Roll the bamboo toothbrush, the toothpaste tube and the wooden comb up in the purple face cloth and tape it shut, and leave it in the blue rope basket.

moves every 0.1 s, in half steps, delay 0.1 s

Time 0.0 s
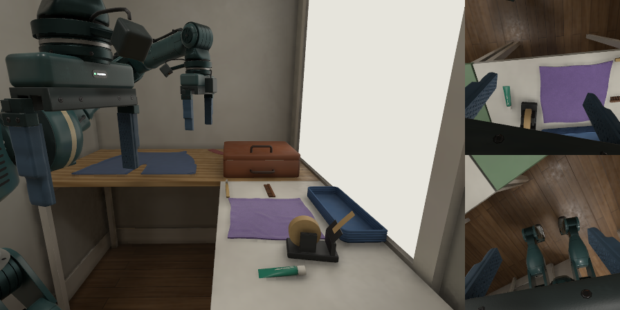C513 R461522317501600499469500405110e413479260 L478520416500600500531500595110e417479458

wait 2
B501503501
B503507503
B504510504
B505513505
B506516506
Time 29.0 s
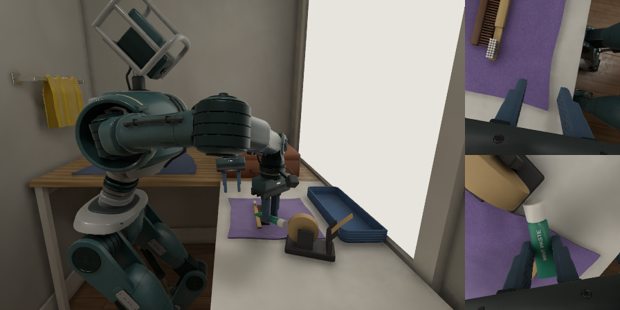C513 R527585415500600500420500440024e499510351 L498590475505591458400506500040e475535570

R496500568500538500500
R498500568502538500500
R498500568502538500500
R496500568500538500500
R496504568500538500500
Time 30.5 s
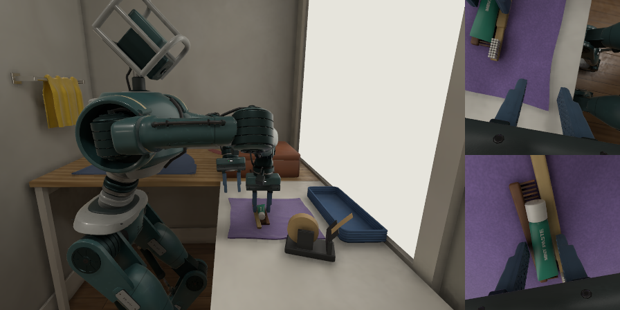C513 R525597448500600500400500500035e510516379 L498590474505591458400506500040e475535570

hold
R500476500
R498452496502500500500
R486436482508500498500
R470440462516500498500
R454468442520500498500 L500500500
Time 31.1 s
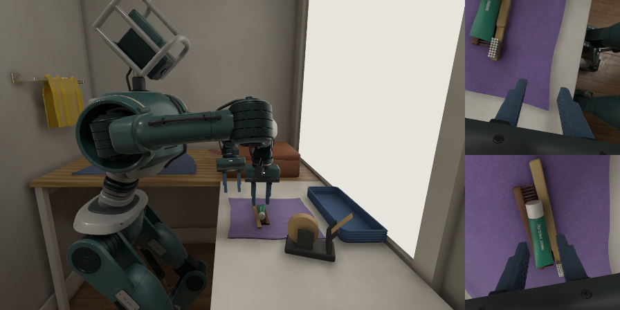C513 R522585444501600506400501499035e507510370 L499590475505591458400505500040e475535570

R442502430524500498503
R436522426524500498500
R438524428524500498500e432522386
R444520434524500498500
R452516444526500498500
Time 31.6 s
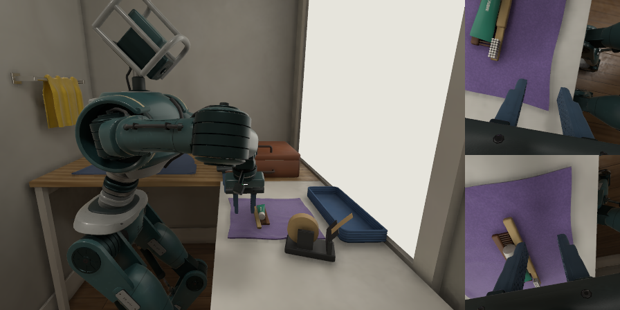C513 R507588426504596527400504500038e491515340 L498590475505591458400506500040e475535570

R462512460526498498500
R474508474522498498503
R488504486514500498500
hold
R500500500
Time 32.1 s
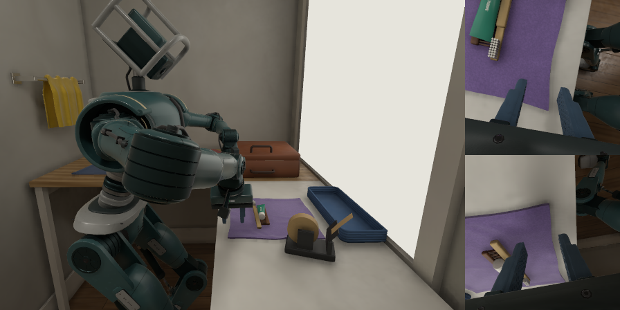C513 R501590419505590543400506500041e477520327 L498590475505591458400505500040e475535570

hold
hold
hold
R496514500486500502495 L496518498500500500495
R492526498472502502493 L494536498500500500494
R494536498468502500500 L494544498
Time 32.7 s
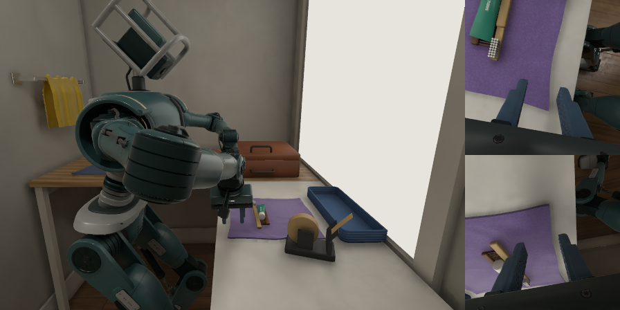C513 R500591419505592539400505500041e479520328 L498591474505591458400506500035e475535570

R496538498472502498500 L496540500e500510498
R498532498482500500500 L498526500
R498522498e516500516
R500512498
R500504500
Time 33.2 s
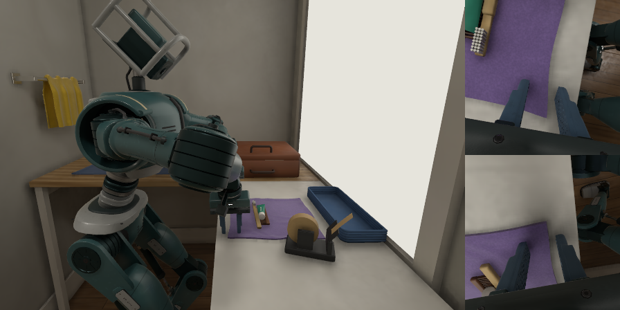C513 R499599419505598521400505500034e489520337 L497599474505591458400506500034e475538569

hold
R500502500500500500466 L500504500500500502466
hold
hold
hold
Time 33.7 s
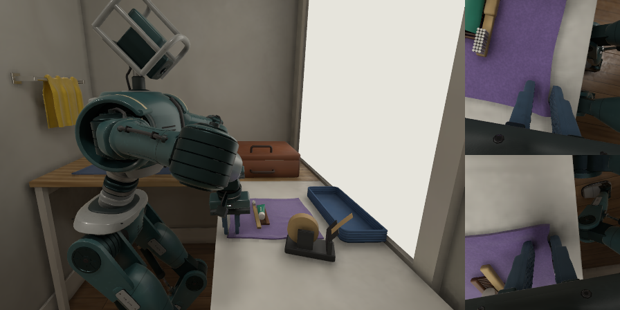C513 R500599419506598521400506500017e489520338 L498599474505590458400506500016e475538569

hold
hold
hold
hold
R486504498500500508500 L486504502502500508500
R472500498500500514500 L472502502500500514500
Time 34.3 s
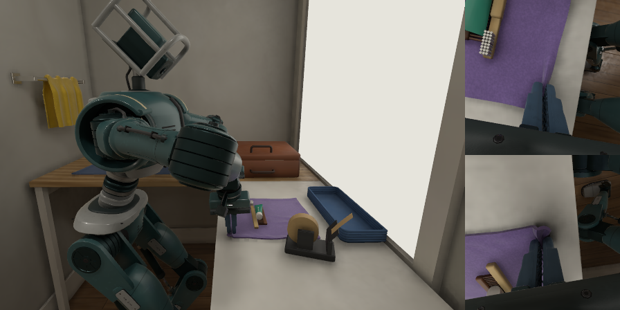C513 R500599419505598521400505500004e489520337 L498599474505590457400506500004e475538569

R458498500500500516500 L458498500500500518500
R450494500498500518500 L448496500500500518500
R450492498498500518500 L448496500502500518500
R456492500500500516500 L456496500502500518500
R466494500500500516500 L466496500500500516500
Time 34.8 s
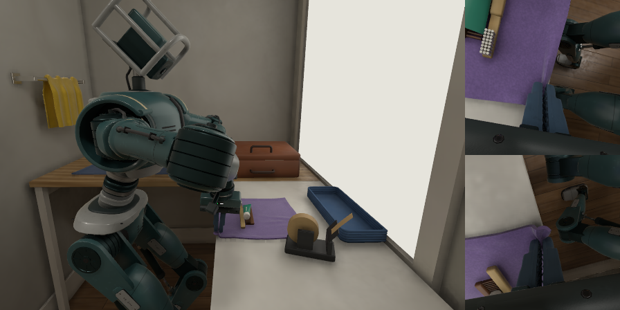C513 R488598419490597521400490500004e488520336 L486598474491590458401490500003e474538570

R480492500500500516500 L478492500500500516500
R500472500500500512500 L502472500500500512500
R522452500500500508500 L524452500500500508500
R538446500500498506500e498468498 L538446500
R548452500500498506500e502470504 L548450500500500504500
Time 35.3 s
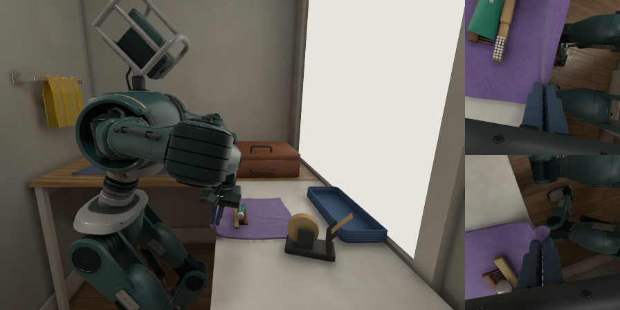C513 R488590419482596521402481500004e488518336 L486591474483589458402481500003e475536570

R556462500500500506500 L556460500498500504500
R562472500 L564472500498500506500e524482486
R566490500500500504500 L566490500e526490482
R568506502500500504500 L568504500502500504500
R564522502500500504500 L564522502502500504500
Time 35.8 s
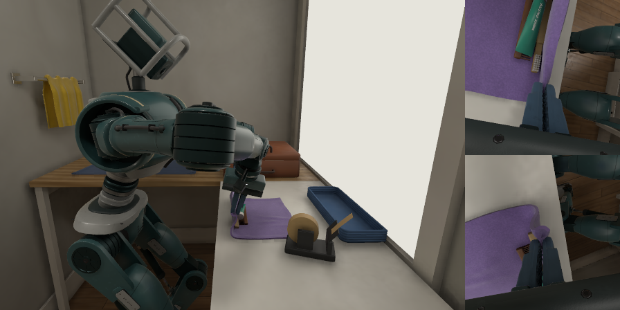C513 R505584419477595521403477500004e491514340 L503584474479588458403477500003e482532565

R556532500500500504500 L558532502500500504500
R540542498500500504500 L542542502500500504500
R524546500500500504500 L524546500
R512540500500500504500 L512540500500500504500
R504528500500500502522 L504530502500500504523
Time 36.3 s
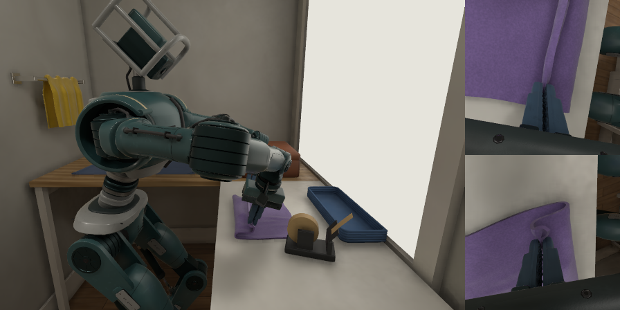C513 R515594419473594521404473499004e495520344 L513594474476587458404473501003e486537560

R502514500 L502516500
hold
L500500500
hold
hold
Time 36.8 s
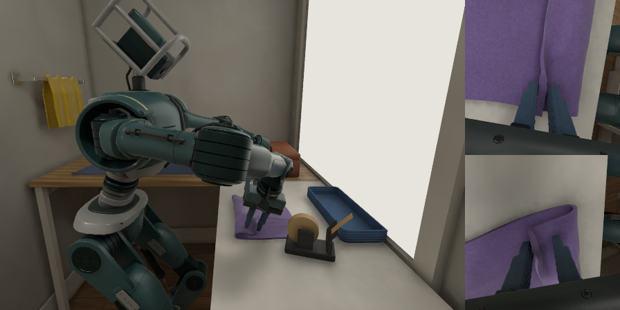C513 R515596419473594521404473499026e495521345 L513596474475587458404473501024e487538560

hold
hold
hold
hold
R504494500504502500500 L508486500492498494500
R508486498512502496503 L512474502484498490520
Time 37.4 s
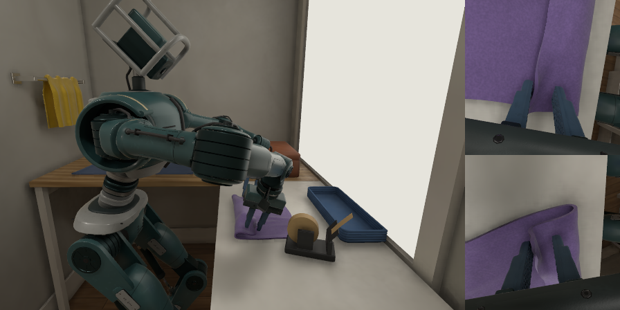C513 R515595419474594522404473500026e495521344 L514595474476587456403474501026e486538561

R510476498522504492500 L502464508476496484500
R510472498528504488520 L488464510470496480540
R500472496532504486500 L472474514468496478532
R488476492534504486525 L464490516468496478540
R476486490534506486500 L468498514468496480539
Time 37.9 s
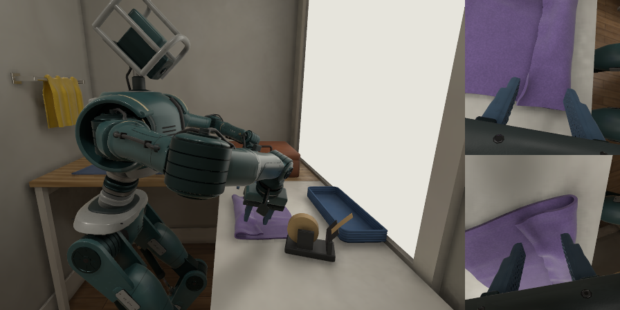C513 R516589418484588545401484497055e484523332 L510588477492575434400491502066e470537573

R472494490534506488524 L478500510470496480500
R472500490534504488500 L488502506480496488500
R474500490534504486524 L496502502492498496500
R480500492534504486500
R488500494532506488500
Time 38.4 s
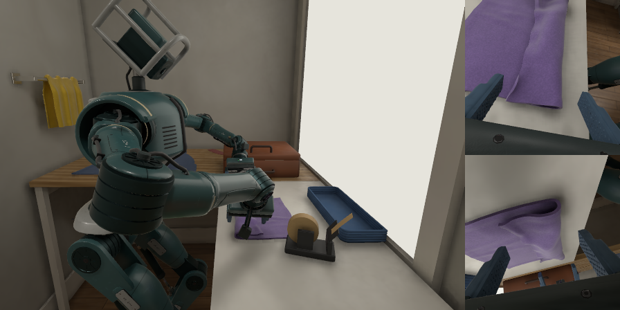C513 R509588416497571571400497498096e465528321 L507588478500565424400500500096e460537577

R494500498520504492500 L500500500
R498500498
hold
hold
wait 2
R506516508500500500497 L502516486500500500497
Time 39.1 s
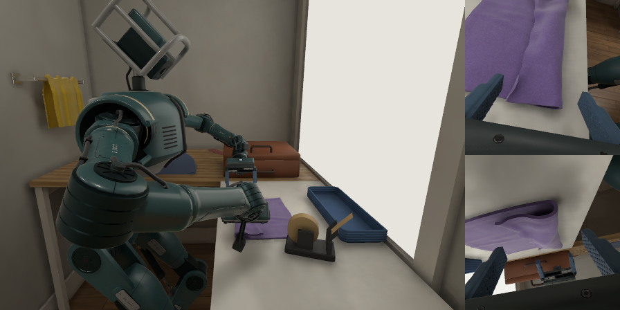C513 R508588415500564577400500500096e461529319 L507588478500565424400500500096e460537577

R512534512500500500496 L506532474500500500496
R512544510e528512514 L506544474500500500497
R508542506 L506544484
R504526504 L502530494
hold
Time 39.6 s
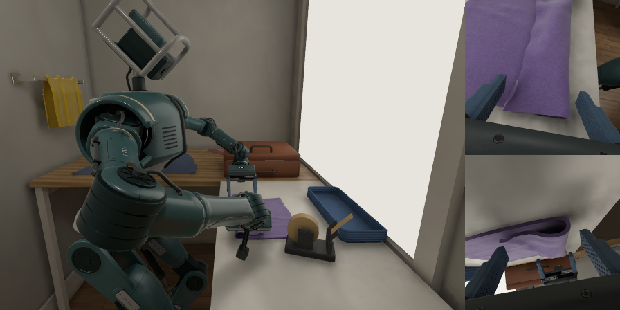C513 R511596417500564577400500500092e466532322 L508597473500564424400500500090e465542574

L500500500
R500500500500500500497 L498498500500500500497
L500500500
R500500500500500500497 L500500500500500500497
hold
